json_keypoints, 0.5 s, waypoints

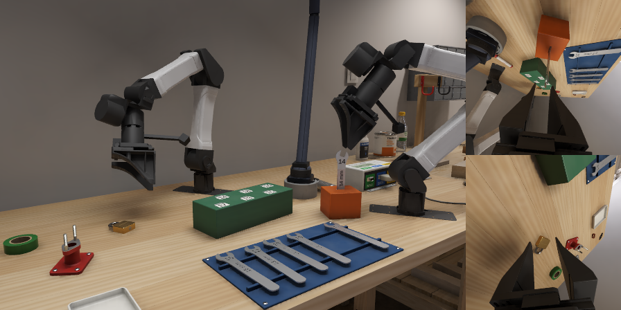R 345 -297 92, 46 29 -84, 60 59 54, 44. L 128 147 177, 31 -54 -78, 88 47 2, 28. Camera 1063 220 310, -91 -38 -17, -38 92 -1
{"right": {"points": [290.0, -332.0, 192.4, 325.9, -315.4, 74.7, 364.6, -277.9, 109.2]}, "left": {"points": [90.9, 211.9, 271.1, 148.8, 158.4, 177.5, 106.5, 135.6, 176.7]}}

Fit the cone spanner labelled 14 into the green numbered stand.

{"right": {"points": [305.0, -337.9, 190.0, 346.1, -321.7, 73.9, 365.4, -269.6, 105.7]}, "left": {"points": [107.0, 196.2, 229.4, 162.6, 142.5, 134.5, 120.1, 120.2, 134.3]}}
